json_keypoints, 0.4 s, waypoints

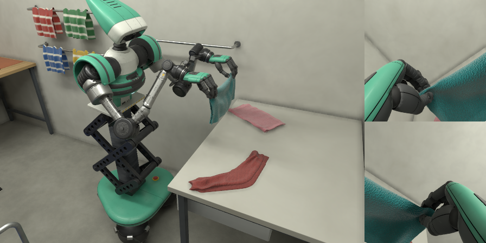R 590 -74 488, 56 -1 -83, 83 0 56, 0, tips 13 42 123, 21 57 125, 4 57 125, -12 52 120, -27 53 109. L 587 164 487, 56 0 -83, -83 1 -56, 1, tips 18 -42 123, 20 -60 126, 4 -57 124, -12 -49 120, -27 -54 109. Base. Camera 1004 -1056 976, -43 75 -50, 88 48 -4
{"right": {"points": [522.9, -73.0, 587.2, 582.2, -73.9, 482.4, 598.7, -74.0, 493.6], "thumb": [13.0, 42.2, 122.8], "index": [20.7, 56.9, 125.5], "middle": [4.4, 57.2, 125.4], "ring": [-11.9, 52.2, 119.8], "little": [-27.1, 53.2, 109.2]}, "left": {"points": [519.7, 164.1, 586.7, 578.4, 164.0, 481.5, 595.9, 163.9, 493.3], "thumb": [18.1, -42.0, 122.7], "index": [19.6, -59.5, 126.0], "middle": [4.2, -56.7, 124.4], "ring": [-11.6, -49.0, 120.2], "little": [-27.0, -54.4, 109.3]}, "base": [0.0, 0.0, 0.000]}

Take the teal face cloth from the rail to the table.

{"right": {"points": [568.8, -59.1, 553.6, 621.8, -59.4, 445.5, 639.0, -59.5, 455.7], "thumb": [19.3, 68.4, 109.7], "index": [19.7, 39.9, 118.4], "middle": [4.8, 47.7, 121.3], "ring": [-11.8, 52.7, 120.2], "little": [-27.1, 53.1, 109.2]}, "left": {"points": [565.6, 177.4, 552.7, 619.0, 177.7, 444.8, 636.1, 177.7, 455.1], "thumb": [18.5, -66.8, 110.2], "index": [19.9, -41.3, 118.6], "middle": [4.8, -50.0, 121.0], "ring": [-11.6, -49.6, 120.3], "little": [-27.1, -54.8, 109.3]}, "base": [0.0, 0.0, -0.001]}
